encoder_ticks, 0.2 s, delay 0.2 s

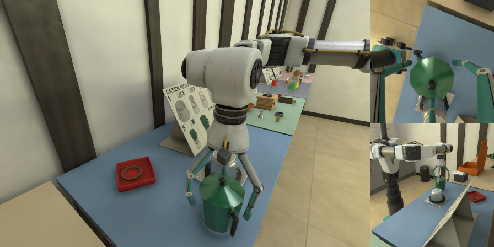R joints 98 7 -95 90 -87 85 -81, 451 135 87, 0 0 -100, 96 -29 0, 124, tips 0 -68 199, 59 34 200, -59 34 200. Torso joints 286. Camera 373 439 419, 46 -78 -41, -86 -51 0
3162,2132,964,3068,1054,3017,1129,124,0,-68,199,59,34,200,-59,34,200,286

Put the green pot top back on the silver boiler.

3158,2132,961,3070,1049,3012,1129,122,0,-65,199,57,33,200,-57,33,200,286
